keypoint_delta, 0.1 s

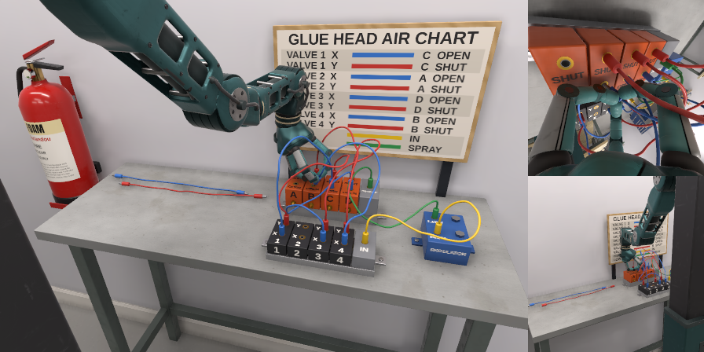R 107 436 751, 46 81 -37, 61 -59 -53, 5, tips 0 -5 131, 11 6 137, -12 7 137. Base. Camera 534, -3 48 87, 100 5 0

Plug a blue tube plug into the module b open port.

R500502499502497497496503502t500501501i488493490m512493491 B500500500
